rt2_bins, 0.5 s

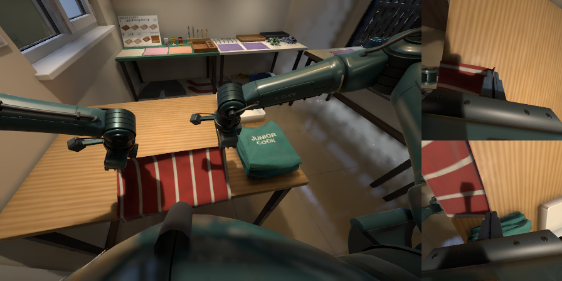R 450 -112 928, 25 -1 -97, 97 -1 25, 2. L 440 227 919, 24 43 -87, 97 -7 23, 2. Base. Head -10 46. Camera 109 -14 1316, 68 -12 -72, -17 -99 0

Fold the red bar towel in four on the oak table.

0 203 128 116 128 101 128 254 201 127 119 128 101 121 253 128 128 128 128 128
